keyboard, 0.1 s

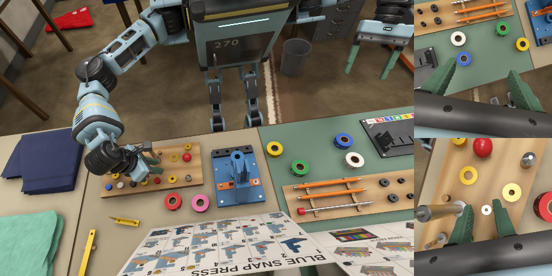R -233 667 315, 38 89 27, 58 0 -81, 30. L 395 455 475, -19 85 -49, -93 0 36, 78. Base. Camera 734, -8 84 53, 100 9 0

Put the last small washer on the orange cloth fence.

R> d1 f7
